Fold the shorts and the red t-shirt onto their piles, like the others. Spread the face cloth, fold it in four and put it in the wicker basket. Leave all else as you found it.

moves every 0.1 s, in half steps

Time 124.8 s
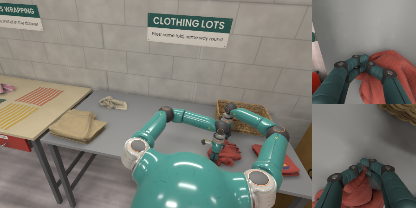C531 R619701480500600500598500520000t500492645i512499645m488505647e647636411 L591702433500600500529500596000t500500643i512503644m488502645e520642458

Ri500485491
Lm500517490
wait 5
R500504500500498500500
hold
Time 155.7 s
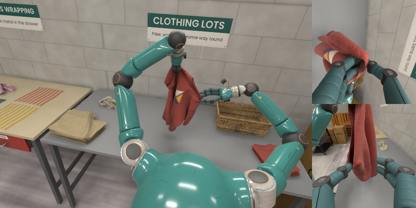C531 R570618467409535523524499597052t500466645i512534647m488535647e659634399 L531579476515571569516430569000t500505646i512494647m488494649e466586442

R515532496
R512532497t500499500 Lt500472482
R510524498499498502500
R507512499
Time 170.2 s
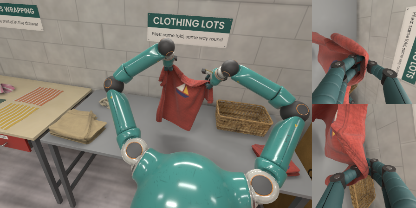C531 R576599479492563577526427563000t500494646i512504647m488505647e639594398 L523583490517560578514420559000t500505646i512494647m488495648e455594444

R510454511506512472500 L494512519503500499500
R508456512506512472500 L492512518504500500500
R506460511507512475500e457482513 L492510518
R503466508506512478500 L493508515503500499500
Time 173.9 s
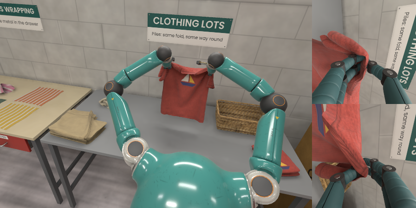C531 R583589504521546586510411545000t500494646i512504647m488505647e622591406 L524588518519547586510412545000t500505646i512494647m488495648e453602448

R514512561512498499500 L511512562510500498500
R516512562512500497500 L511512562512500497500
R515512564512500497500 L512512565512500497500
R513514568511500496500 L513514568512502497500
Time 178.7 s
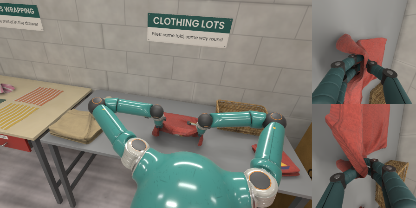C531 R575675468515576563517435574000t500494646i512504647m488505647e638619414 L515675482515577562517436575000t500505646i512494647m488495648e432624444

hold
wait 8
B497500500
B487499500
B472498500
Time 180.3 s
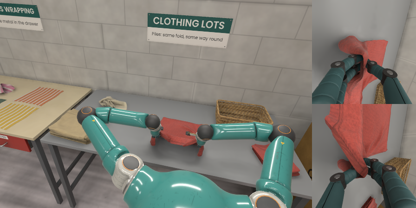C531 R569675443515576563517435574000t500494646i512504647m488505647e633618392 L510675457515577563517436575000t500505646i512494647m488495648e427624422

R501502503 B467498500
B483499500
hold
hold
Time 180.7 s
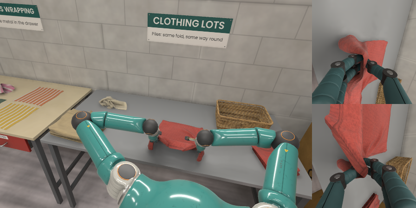C531 R567675437515576563517435574000t500494646i512504647m488505647e630618382 L508675451515577563517436575000t500505646i512494647m488495648e425624413

hold
hold
hold
hold
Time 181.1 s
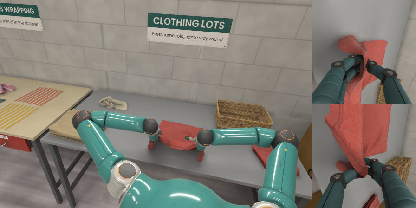C531 R568675437515576563517435574000t500494646i512504647m488505647e631618383 L508675451515577562517436575000t500505646i512494647m488495648e425624413

hold
hold
hold
hold
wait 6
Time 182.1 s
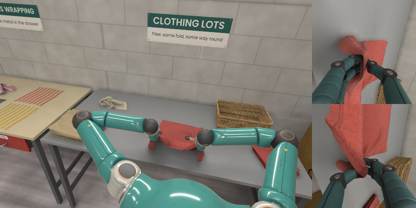C531 R568675437515576563517435574000t500494646i512504647m488505647e630618383 L508675451515577562517436575000t500505646i512494647m488495648e425624413

R499506497497500501500 L499506497497500501500
R498514495 L498514495
R498522490495500502500 L498524490495500502500
R499528488493500501500 L497530488493500501500
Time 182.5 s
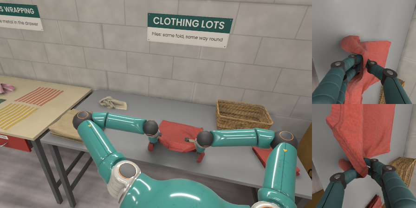C531 R567679436514578561518438576000t500494646i512504647m488505647e631620383 L508679450514579560518439577000t500505646i512494647m488495648e425625414

R499530488491500500500 L497532488493500501500
R497530488490500502500 L497532488493500501500
R497530488492500503500 L497532488492500503500
R499532488492500503500 L497532488492500503500
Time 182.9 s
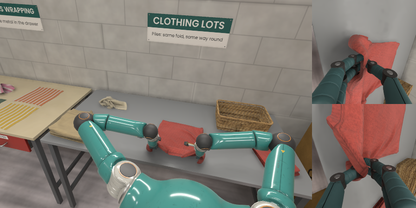C531 R567686433513582555518443580000t500494646i512504647m488505647e631623384 L507686447513582555519443580000t500505646i512494647m488495648e425627414

R499532488492500503500 L496532489492500503500
R499532488491500500500 L496532489490500502500
R500532487491500500500 L495532487490500502500
R499532488492500503500 L496532489493500501500
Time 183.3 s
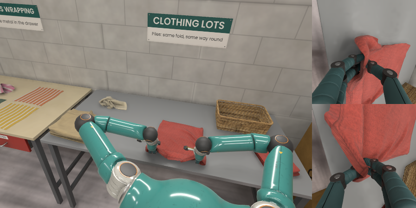C531 R566693430512586550519449584000t500494646i512504647m488505647e631627385 L506693444511586550520449584000t500505646i512494647m488495648e426630415

R499528488492500503500 L496528489493500501500
R500524491493500501500 L497524492493500501500
R499518493496500500500 L498518495
R498514495497500501500 L497512497497500501500
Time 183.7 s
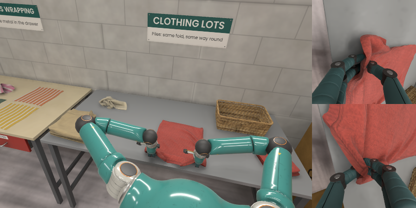C531 R566698428511588546520452586000t500495646i512504647m488505647e631630386 L505698443511588547520452586000t500505646i512494647m488495648e426632416

L499506497497500501500
hold
hold
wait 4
R500500496497500501500 L498500495498500499500
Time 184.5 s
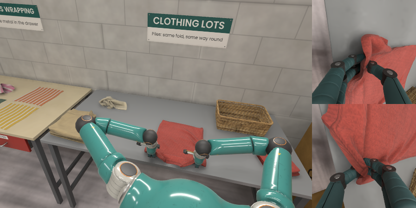C531 R566698428511588546520453586000t500495646i512504647m488505647e631631386 L505698442510588546520453586000t500505646i512494647m488495648e426632416

R501500489496500500500 L496500489496500500500e502490496
R498500486496500500500 L495500487495500502500
R497500488495500502500 L496498489
R499498493 L496500494497500501500
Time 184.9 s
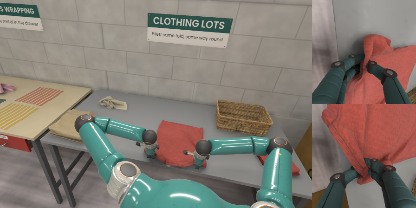C531 R566698425510590543520456588000t500495646i512504647m488505647e631631386 L504698440510590543520456587000t500505646i512494647m488495648e426630415

L499500497
hold
hold
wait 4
R499496497496500500500t500524485i500481489m500481489e496490500 L499496497496500500500t500475484i500519490m500521488
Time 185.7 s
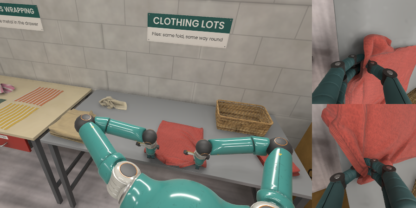C531 R566698425510590542520457588000t500495646i512504647m488505647e632631385 L504698439510590542521457588000t500505646i512494647m488495648e425630415

R498492495491500500500t500508493i500495495m500495495 L500492496493500501500t500491493i500505495m500506494
R499494497493500501500t500488499i500513499m500512499 L499494497493500501500t500512498i500488499m500488498
Rt500479501i500519500m500519500 Lt500521500i500481500m500482499
Rt500477502i500522501m500521501 Lt500524501i500480501m500478500
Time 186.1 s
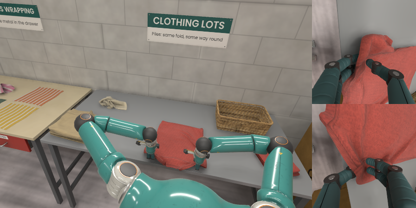C531 R566697425509592538520460590017t500482645i512516646m488517646e631629385 L504697439509592538521460589017t500518645i512483646m488484646e425629415

Rt500486501i500515501m500514501 Lt500515501i500487501m500485501
Rt500495500i500506500m500505500 Lt500505500i500495500m500494500
R499498497 L501498498
R498496486495500502500 L498496486495500502500t500499500i500501500
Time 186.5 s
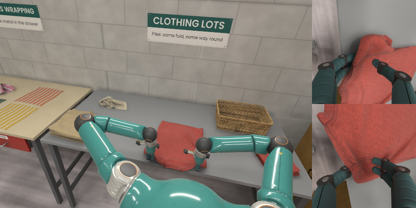C531 R565697424509592538521461590035t500473646i512526647m488526647e631629385 L504697438509592538521461590036t500527646i512474647m488474647e425629415

R495494473490500502500 L493494473490500502500
R493492466488500503500 L491492467488500503500
R493490466488500503500 L493492468488500503500
R496490474488500503500 L492490474488500503500
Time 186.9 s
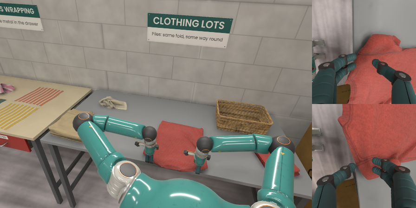C531 R564695417507595530521470593035t500473646i512526647m488526647e632628384 L502696431507595530522470593035t500527646i512475647m488475647e425628414

R498486481488500503500 L492486483488500503500
R501478489488500503500 L493478490488500503500
R503472493486502502500 L494472495486500502500
R506468496486500502500 L494468499486500502500
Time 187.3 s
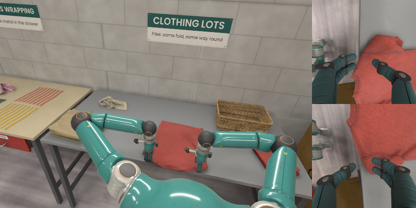C531 R564690414505598520522479595035t500473646i512526647m488526647e633626383 L501690429505598520522480595035t500527646i512475647m488475647e424625412

R507466499485500504500 L493466501485500504500
R509468500488500503500 L492468503488500503500
R511470501488500501500 L491470505490500502500
R514474502488500501500 L488474508489500504500
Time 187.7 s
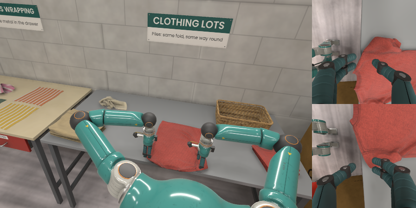C531 R566683414503599510522489597035t500473646i512526647m488526647e635623382 L499683429503599511523489597035t500527646i512475647m488475647e423623411

R517474506490500502500 L488474512490500502500
R520476509490500502500 L486476516490500502500
R522478510490500502500 L485478519490500502500
R520482509492500503500 L486480520492500503500
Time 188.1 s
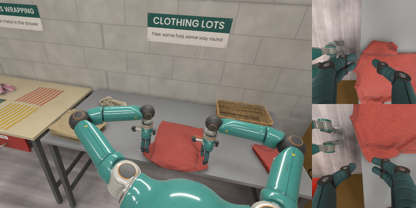C531 R571678415501600503522497597035t500473646i512526647m488526647e637622380 L495678433501600503523497597035t500527646i512475647m488475647e423622411

R518484508495500502500 L487484518495500502500
R516488507496502500500 L492490514495500502500
R512492508496500500500e502494496 L493492510
Re499490497
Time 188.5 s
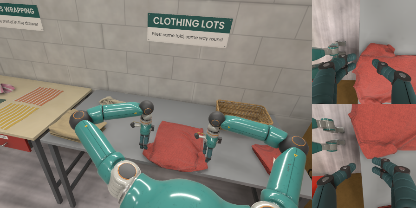C531 R574676417500600500522500597035t500473646i512526647m488526647e638621379 L494676436500600500523500597035t500527646i512475647m488475647e423622411

hold
hold
L498502499
B501500501
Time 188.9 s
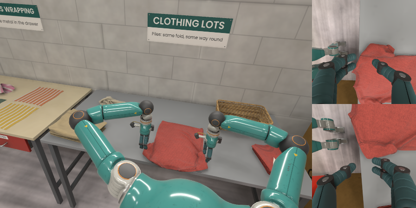C531 R574676417500600500522500597035t500473646i512526647m488526647e638620378 L493676436500600500523500597035t500527646i512475647m488475647e423622411

B508503509
B520508523
B533514539
B544519552
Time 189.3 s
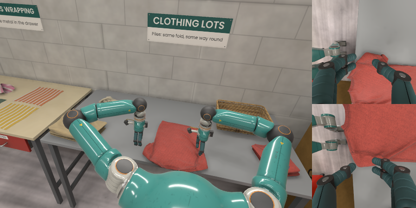C531 R564676431500600500514500599035t500473646i512526647m488526647e633620394 L482676443500600501514499599035t500527646i512475647m488475647e416622412

B551522560
B554523563
B552522561
L500500500 B546520555
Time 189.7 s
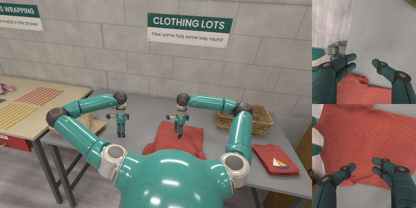C531 R538676462500600499495501600035t500473646i512526647m488526647e613620437 L456676458500600500496500600035t500527646i512475647m488475647e397622415

B537516545
B525510530
B511504514
hold
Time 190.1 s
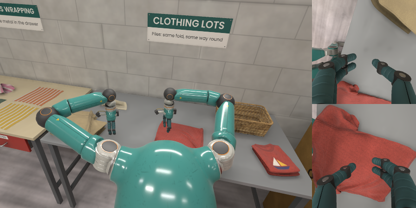C531 R525676473500600499487501599035t500473646i512526647m488526647e599620458 L444676463500600500488500599035t500527646i512475647m488475647e386622415

hold
hold
hold
hold
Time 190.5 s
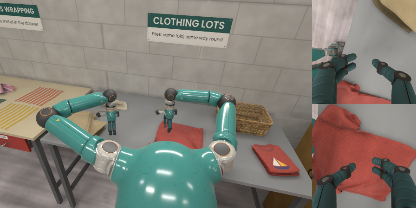C531 R526676472500600500488500599035t500473646i512526647m488526647e599620458 L444676462500600500488500599035t500527646i512475647m488475647e387622414

hold
hold
R503500508500502500500t500502500i500499500m500499500 L523500497500502500500t500502500i500497500m500498500
R506500520500506500500t500505499i500496499m500496499 L550500496500506500500
R510502531500510500500t500501500i500499500m500499500 L575502495500508500500
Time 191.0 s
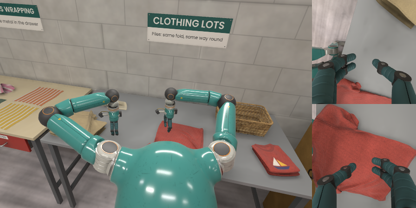C531 R526676474500600500490500599033t500475645i512525646m488525646e599621458 L449676461500600500490500600037t500528646i512473647m488473647e389622418

R511502538500510500500 L590502491500510500500
R511502543500512500500 L595504489500512500500
R510504542500512500500 L591504489500512500500e555498567
R507504543500512500500 L584504490500512500500e555492558
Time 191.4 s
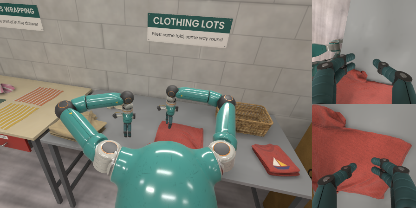C531 R529676483500600499498501600032t500475646i512524646m488524646e599622458 L469677459499600501499499600039t500529646i512472647m488473647e399623434

R507504543503512499500 L576506488499512497500
R507506543503512499500 L569508488499512497500
R507506543500512500500 L562508489500512500500
R505506542500512500500 L553508489500512500500
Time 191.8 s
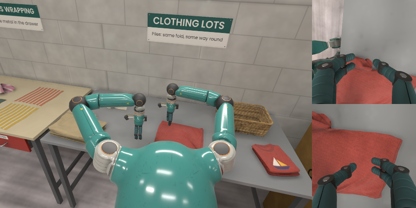C531 R530677492500600500508500600032t500475646i512524647m488524647e597623459 L485678457499600500508500600039t500529646i512472647m488473647e411623444

R504508544500512500500 L545508488500512500500
R504508544502512501500 L536510488501512498500
R502508543502512501500 L528512491499512497500
R500512544501510498500 L518514489498510499500
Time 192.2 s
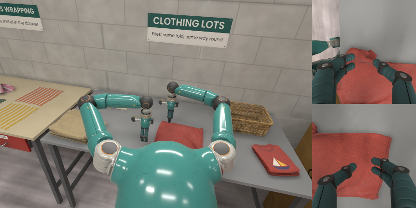C531 R531679502499600500517500599032t500475646i512524647m488524647e593625461 L493680454500600500517500599039t500529646i512472647m488473647e419624449

R494518546501508498500 L512516488500508500500
R482526544502508501500 L508524486500508500500
R471534544502506501500 L507530485500506500500
R467536542500504500500 L505532485500506500500
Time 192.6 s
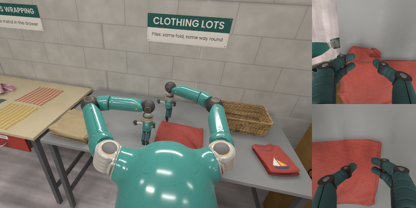C531 R528685512500600500522500597032t500475646i512524647m488524647e584629463 L496685451500600500523500597039t500529646i512472647m488473647e421627451

R468532536500506500500 L502528486500506500500
R475526526 L501522489
R483520519503502499500 L499516493500502500500
R493510510 L500508496
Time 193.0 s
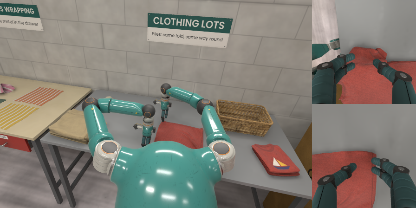C531 R522690518500600500525500597032t500475646i512524647m488524647e574633464 L496690449500600500525500597039t500529646i512472647m488473647e421630452

hold
R500500500
L500500500
R500502500 L500504500
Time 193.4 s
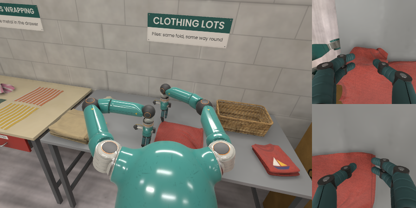C531 R522691519500600500525500597032t500475646i512524647m488524647e573634464 L496691449500600500526500597039t500529646i512472647m488473647e421630452

R500518500 L501516503e502500501
R500534500 L502530505
R498542499 L501538507
R497538501 L501538507
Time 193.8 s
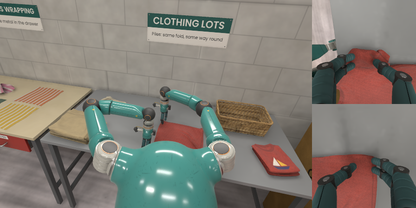C531 R522697519500600500525500597032t500475646i512524647m488524647e573637465 L496696450500600500526500597039t500529646i512472647m488473647e422632452

R498524499 L500522504
hold
R500500500 L500500500
hold
hold
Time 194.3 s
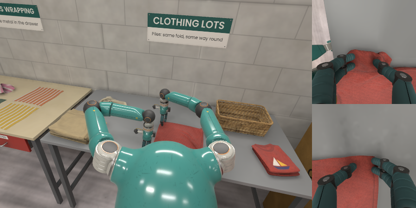C531 R522700519500600500526500597032t500475646i512524647m488524647e573638465 L496699450500600500526500597039t500529646i512472647m488473647e422634453

R500502500 L500502500
R500504500 L500504500
R500506500 L500504500
R500508500 L500504500
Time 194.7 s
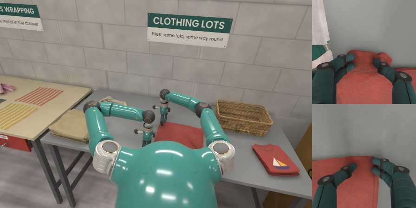C531 R522701519500600500526499597032t500475646i512524646m488524647e573639465 L496700450500600500526500597039t500529646i512472647m488473647e422634453

L500504500
L500506500
L500506500
Ri500501501 L500506500
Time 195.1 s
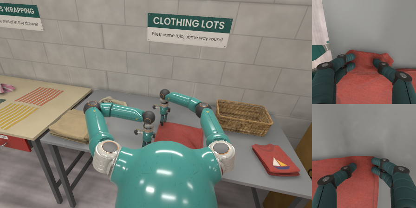C531 R522701519500600501526499597032t500475646i512524646m488524647e573639465 L496701450500600500526500597039t500528646i512472647m488473647e422635453

hold
Rm500501500 L500504500t500501500
Ri500502501
hold
Lm500499500
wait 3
Rt500504500i500497501m500496500 Lt500496500i500504500m500504500
Rt500505500i500496500m500495500 L499504502t500495500i500505500
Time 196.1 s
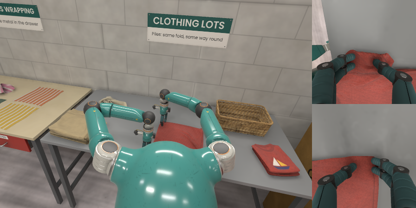C531 R521701519500600501526499597030t500476646i512523647m488523646e573639465 L496701450500600500526500597037t500528645i512474647m488474646e422635453

Rt500505500i500495500 Lm500505500
Rt500505500i500495500m500495500 Lt500495500i500505500m500505500
Rt500505500i500496500m500495500 Lt500495500i500505500m500504500
Rt500505500i500496500m500495500 Li500505500m500504500
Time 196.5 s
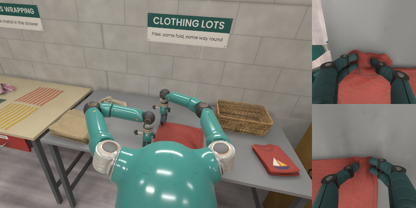C531 R521701519500600501526499597020t500481646i512518646m488518647e573639465 L496701450500600500526500597026t500522645i512479646m488479646e422635453

Rt500505500i500496501m500495500 L498506499t500495500i500505500m500504500
R502508501t500505500i500496501m500495500 Lt500495500i500505500m500504500
Rt500506500i500496501m500495500 L500504500i500505500m500504500
Rt500506500i500495500m500495500 Lt500495500i500505500m500504500
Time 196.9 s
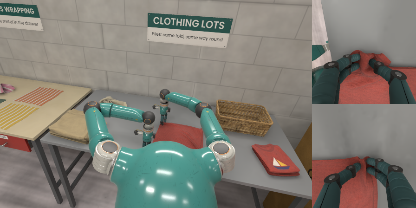C531 R521701519500600501525500597010t500486646i512513646m488513647e573639465 L496701450500600500526500597017t500518645i512485646m488483646e422635453

Rt500506500i500495500m500495500 Lt500495500i500505500m500504500
R502506501t500506499i500495500m500495500 Lt500495500i500505500m500504500
Rt500501499i500496500m500495500 L498506499t500495500i500505500m500504500
R502508501i500495500m500494500 Lt500499500i500505500m500504500
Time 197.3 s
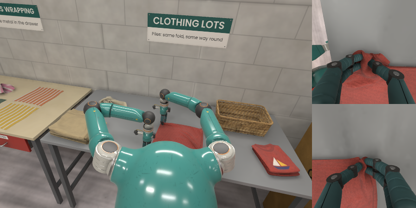C531 R521700519500600500525500597003t500488646i512509646m488508647e573639465 L496701450500600501526499597009t500515646i512490647m488487646e422635453

Ri500495500m500494499 L498504499i500505500m500504500
Ri500495500m500494499 Li500505500m500504500
R500506500i500495500m500494499 Li500505500m500504500
Rt500501500i500495500 Li500505500m500505500
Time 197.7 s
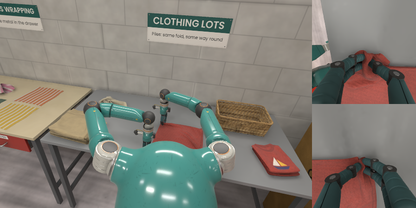C531 R521700519500600500526500597001t500486646i512504647m488504647e573639465 L496701450500600500526500597006t500516646i512495647m488491646e422635453

Rt500505498i500497499m500496498 Li500505500m500505500
Rt500516493i500491495m500489494 L498506499i500505500m500505500
Rt500526487i500484491m500482490 Lm500505500
Rt500528485i500482490m500480489 Lm500506500
R502506501 L499504502t500493498i500505498m500504498
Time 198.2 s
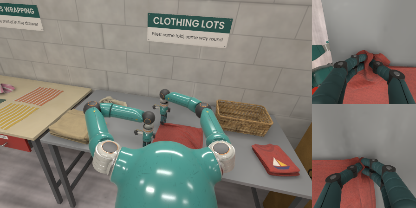C531 R521701519500600500526500597000t500488645i512502646m488501646e573639465 L496701450500600500526500597003t500517646i512498647m488496647e422635453

Rm500482490 Lt500483493i500513494m500511494
R502508501 Lt500473487i500520489m500518490
Lt500472485i500521487m500519489
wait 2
R502506501 L500506500
Li500521488
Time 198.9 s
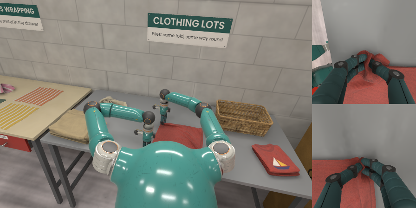C531 R521701519500600500525500597000t500488645i512502646m488501646e573639465 L496701450500600500526500597000t500515645i512499647m488498646e422636453

hold
hold
R502508501 L498504499
hold
hold
hold
R502506501 L500506500
hold
hold
R502508501
L498504499
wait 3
R502502501 L501496498
R503494499499502502500 L503486499499502502500
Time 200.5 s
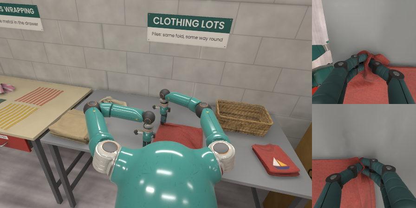C531 R521700518500600500526500597000t500489645i512502646m488501646e573639465 L496701450500600500526500597000t500515645i512499647m488498646e422635453

R504484500500502504500 L507474499
R507476499500502504500 L510464498501502503500
R510476498500502504500 L512466497500502504500
R511478496502502505500 L516472499499502506500
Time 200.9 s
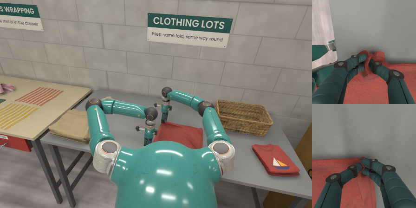C531 R523696518496600500527501596000t500489645i512502646m488501646e577637465 L498694449497600500527501596000t500515645i512499647m488498646e425631454

R514482498503502508500 L521474498500502509500
R520482496501502512500 L527476495503502512500
R523484493500502513500 L532478493503500512500
R525486494503500512500 L535480492503500512500
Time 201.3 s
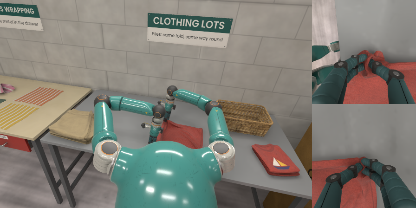C531 R527692517488599502528501596000t500489645i512502646m488501646e586635464 L504688448488599502528501596000t500515645i512499647m488498646e435627457

R527490493503500512500 L536486492503502512500
R527492493502502514500 L539490491503502512500
R527498493502502514500 L537496491502500514500
R527502493502500514500 L535502490504500515500
